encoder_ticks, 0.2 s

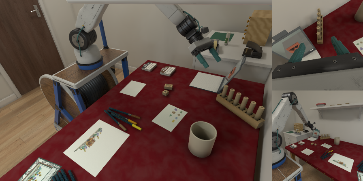R joints -19 35 100 -88 32 -64, 975 107 185, 73 -30 -62, -38 -92 0, 80. Camera 1100 -661 569, -50 63 -59, 82 56 -9
1827,2446,3187,1051,2411,1323,80

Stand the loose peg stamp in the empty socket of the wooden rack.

done
